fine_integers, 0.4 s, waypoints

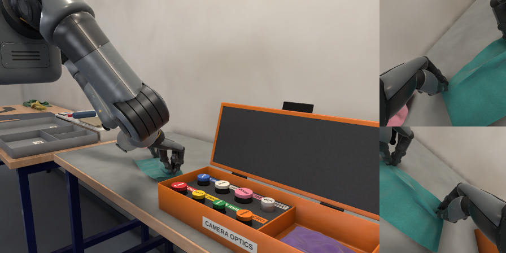R 487 -106 24, 11 -1 -99, 99 -12 11, 0, tips 17 39 124, 24 50 125, 6 46 124, -14 42 56. L 554 75 23, 11 -4 -99, -94 33 -12, 0, tips 16 -40 124, 24 -48 124, 6 -52 126, -14 -43 56. Camera -159 -885 397, 67 71 -21, 73 -68 0
48681,-10568,2401,22940,20237,1094,0,1665,3943,12386,2374,5024,12487,560,4555,12412,-1353,4249,5637,55448,7531,2301,-17744,25105,-1482,0,1563,-3994,12418,2356,-4814,12418,560,-5229,12637,-1355,-4274,5619

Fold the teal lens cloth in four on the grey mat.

49150,-10691,2427,22799,20112,1245,3672,1674,1903,12405,2574,7310,12479,560,7351,12458,-1337,4048,6612,55844,7363,2332,-17662,24976,-1750,3603,1668,-1926,12340,2606,-7255,12465,560,-7306,12407,-1334,-4071,6566
